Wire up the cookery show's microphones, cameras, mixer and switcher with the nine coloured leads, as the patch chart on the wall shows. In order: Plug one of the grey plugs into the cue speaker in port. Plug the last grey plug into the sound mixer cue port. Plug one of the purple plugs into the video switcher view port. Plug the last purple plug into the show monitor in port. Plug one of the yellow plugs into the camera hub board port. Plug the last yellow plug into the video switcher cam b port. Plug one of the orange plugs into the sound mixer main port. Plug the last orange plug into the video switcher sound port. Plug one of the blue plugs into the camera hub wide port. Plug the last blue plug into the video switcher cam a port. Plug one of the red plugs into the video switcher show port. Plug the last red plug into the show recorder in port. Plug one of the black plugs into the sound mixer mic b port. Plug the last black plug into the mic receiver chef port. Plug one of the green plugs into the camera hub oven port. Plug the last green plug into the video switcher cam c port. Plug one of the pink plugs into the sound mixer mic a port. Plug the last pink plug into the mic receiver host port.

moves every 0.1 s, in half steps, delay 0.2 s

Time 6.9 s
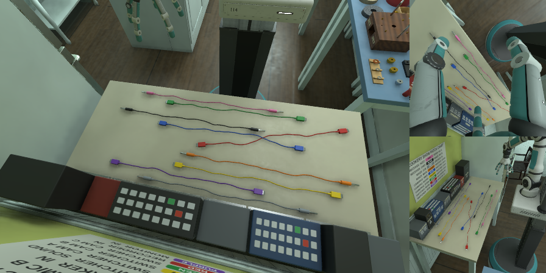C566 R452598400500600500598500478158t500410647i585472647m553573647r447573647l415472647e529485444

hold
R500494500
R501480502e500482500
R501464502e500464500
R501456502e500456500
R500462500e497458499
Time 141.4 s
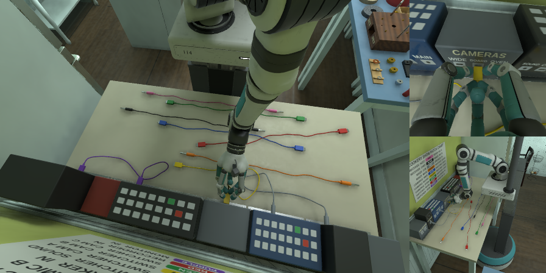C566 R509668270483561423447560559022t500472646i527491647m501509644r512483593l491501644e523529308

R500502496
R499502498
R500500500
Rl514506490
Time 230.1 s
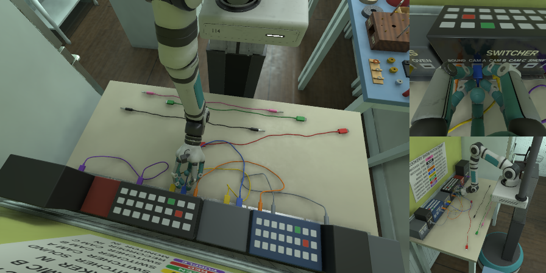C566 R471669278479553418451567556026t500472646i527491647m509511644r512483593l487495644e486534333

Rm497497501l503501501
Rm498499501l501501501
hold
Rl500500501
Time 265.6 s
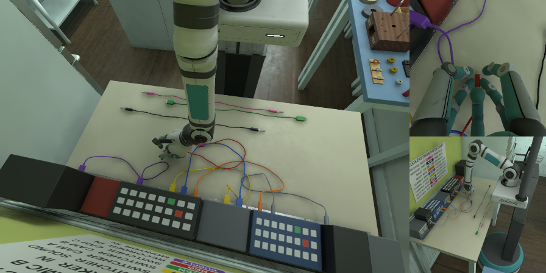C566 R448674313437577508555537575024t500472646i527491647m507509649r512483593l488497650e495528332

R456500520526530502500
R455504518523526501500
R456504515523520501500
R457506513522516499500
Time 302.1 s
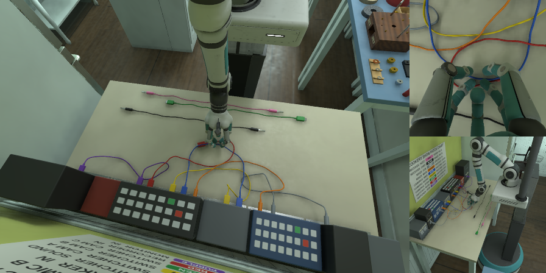C566 R503677322497589455446537575025t500472646i527491647m508510647r512483593l488496647e499522333

R494510494500506500500
R487504484500510500500
R482504476500514500500m500503501l499501501
R479502470500516500500m502505502l497502502
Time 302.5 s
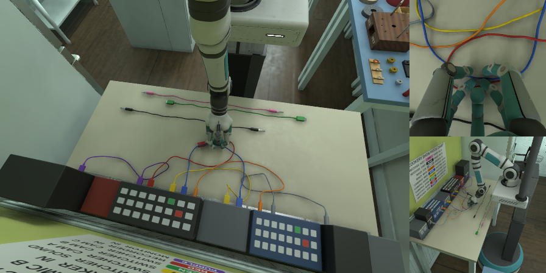C566 R502680322496589455448536577023t500472646i527491647m506508646r512483593l490495646e499524332

R478502469500518500500m503508503l494502503
R477502467500520500500m505510505l492502504
R478500469500518500500m507510506l490501505
R483496477498516501500l488499505
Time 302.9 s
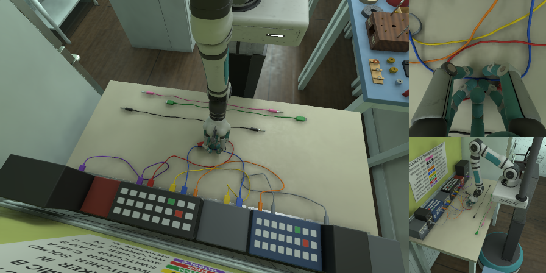C566 R498680315491589456457536583024t500472646i527491647m505509645r512483593l491497646e501523332

R490490485496514502500
R497480499492514502500
R505470509489516504500m497494497l505496498
R509468516489520509500m496492496l508498497
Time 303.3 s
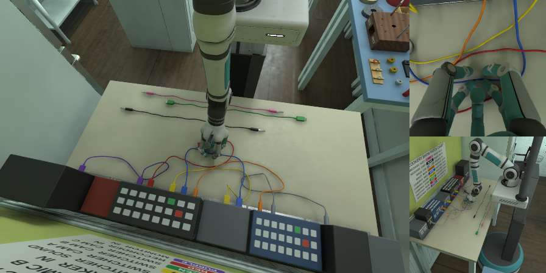C566 R495678311485589456467538587029t500472646i527491647m510516650r512483593l482498649e503521333

R511476517491524509500m496493496
R510486515490530510500l503501499
R509494513491534512500
R510498515491534512500
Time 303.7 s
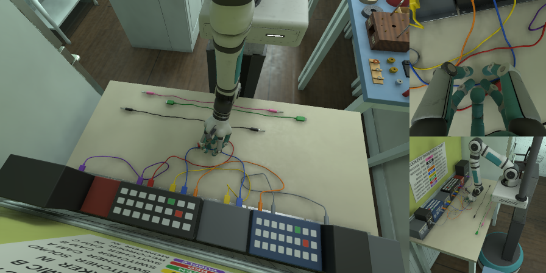C566 R497673314473584453479543588025t500472646i527491647m507510647r512483593l488496647e514519332

R510500515491534512500
R509500516491534512500
R508500514491534512500
R508500514492536511500
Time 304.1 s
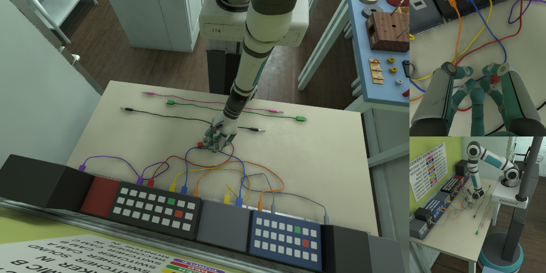C566 R498672316455578456498548588025t500472646i527491647m507509646r512483593l489496647e530523330

R509498513492536511500
R509498513491534512500
R509500513492534514500
R509500511493536513500
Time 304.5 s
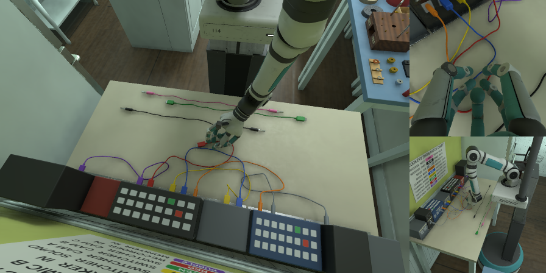C566 R500672319438571465516554583025t500472646i527491647m507509646r512483593l489496647e543527331

R507500512492536511500
R507498512491532512500
R507498512492530511500
R505498509495524507500
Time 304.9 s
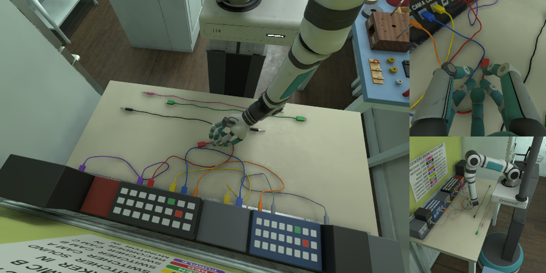C566 R502672322425563479531561573025t500472646i527491647m507509646r512483593l489496647e551532332

R502500508496516505500
R500500504496510502500
R499498503498504501500
hold
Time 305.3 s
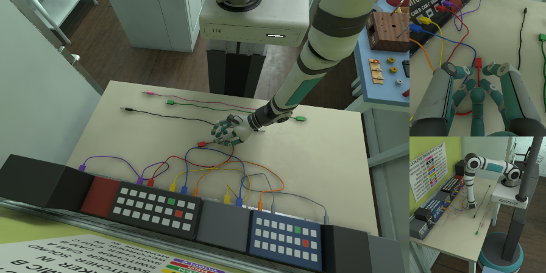C566 R503672324419558489538566565025t500472646i527491647m507509646r512483593l489496647e553534332

hold
hold
R488500500500498496500
R475502500501496490500
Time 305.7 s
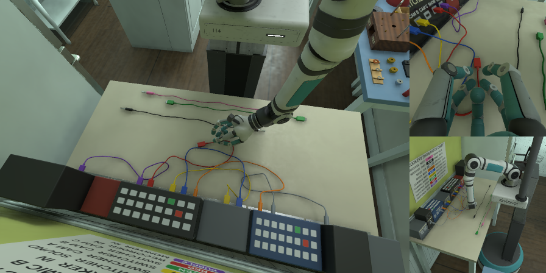C566 R503672324419558489538566564025t500472646i527491647m507509646r512483593l489496647e553534332

R458504498503496485500
R451510498505494479500
R453518498504494477500
R463526500501496481500
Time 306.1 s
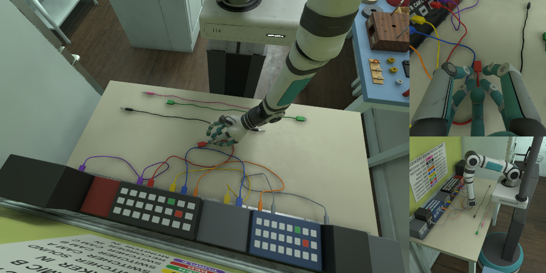C566 R495674323426566488543560567025t500472646i527491647m507509646r512483593l489496647e542530329

R477526499500498488500
R488524500
R494516501501500497500
R496508502
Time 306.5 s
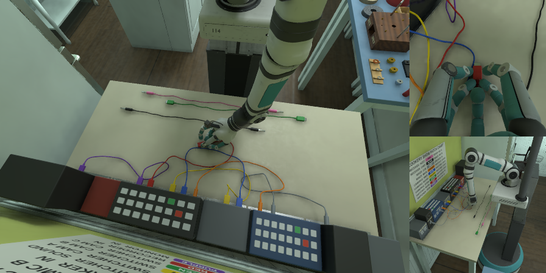C566 R490679322433573488547555569025t500472646i527491647m507509646r512483593l489496647e533532327

Rm500501501l498501500
Rm499503502l496502501
Rm499505502l494503501
Rm499507503l493504502
Rm492495495l506506497
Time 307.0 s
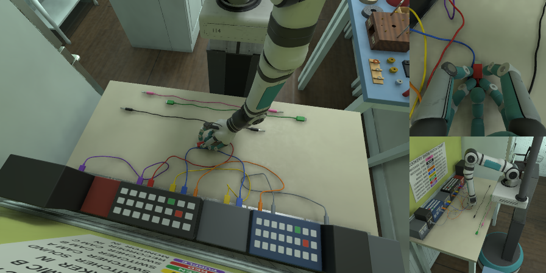C566 R490680322433573488548555569024t500472646i527491647m507508646r512483593l490496646e532533326

Rm490490491l513506491
hold
Rm493493494l508504494
Rl506505495
Rm493495495
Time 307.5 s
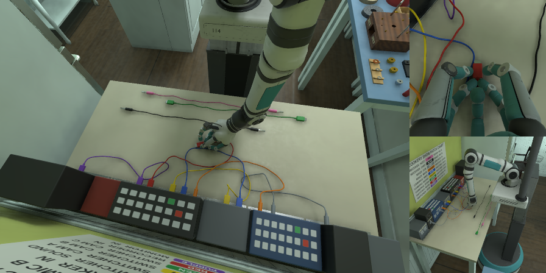C566 R490681322433573488548555569022t500472646i527491647m505505644r512483593l493496644e532533326

hold
hold
hold
hold
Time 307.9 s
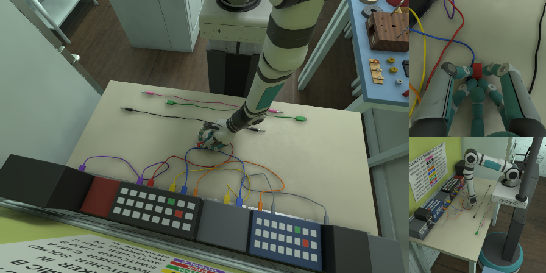C566 R490681322433573488548555569021t500472646i527491647m505506644r512483593l492497644e532533326

R499494503
R498486501
R496470500498498501500
R489456501498496501500
R474452498497490504500
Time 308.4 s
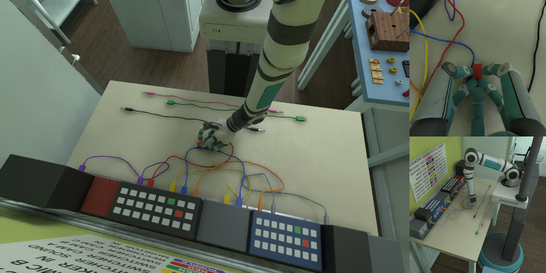C566 R490678322433573487547555569021t500472646i527491647m504506644r512483593l492497644e532530327

R456454495497482506500
R438464491496474509500
R425474489494470510500
R421480489494466510500
